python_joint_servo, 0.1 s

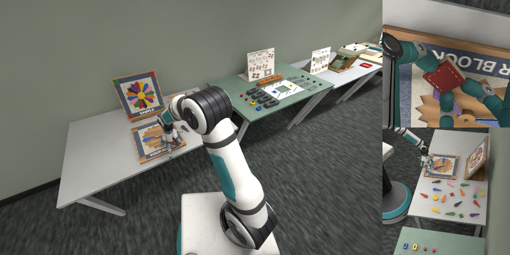R joints -33 36 102 -4 40 -34, 525 290 60, 5 -3 -100, 33 94 -1, 36, tips 0 -27 132, 104 -34 136, 15 21 133, -15 21 132, -107 -35 134. Torso joints 654. Base. Camera 20 184 797, 66 -4 -75, -5 -100 0
arm.servo_j([-0.579, 0.621, 1.784, -0.076, 0.706, -0.597])
arm.gripper.move(0.036)
arm.move_thumb(0.000, -0.027, 0.132)
arm.move_index(0.104, -0.034, 0.136)
arm.move_middle(0.015, 0.021, 0.133)
arm.move_ring(-0.015, 0.021, 0.132)
arm.move_little(-0.107, -0.035, 0.134)
torso.move(0.654)
base.move(0.000, 0.000, 0.000)

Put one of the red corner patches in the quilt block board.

arm.servo_j([-0.680, 0.644, 1.743, -0.100, 0.719, -0.260])
arm.gripper.move(0.034)
arm.move_thumb(0.000, -0.026, 0.132)
arm.move_index(0.103, -0.034, 0.136)
arm.move_middle(0.015, 0.019, 0.132)
arm.move_ring(-0.015, 0.020, 0.132)
arm.move_little(-0.108, -0.035, 0.134)
